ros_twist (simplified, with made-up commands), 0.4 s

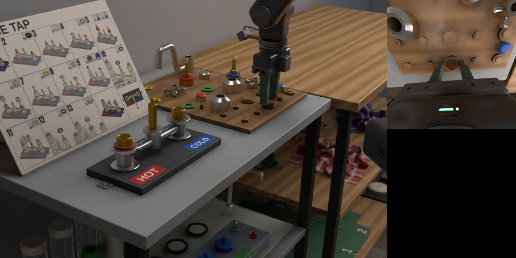R 374 283 38, 0 0 -100, 69 -73 0, 39. Base. Camera -925 768 546, 89 -20 -40, -21 -98 1

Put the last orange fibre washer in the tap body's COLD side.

twist: {linear: {x: -0.072, y: 0.129, z: 0.069}, angular: {x: 0.00, y: 0.00, z: 0.00}}
gripper: {position: 0.033}
cmd_vel: {linear: {x: 0.000, y: 0.000}, angular: {z: 0.000}}
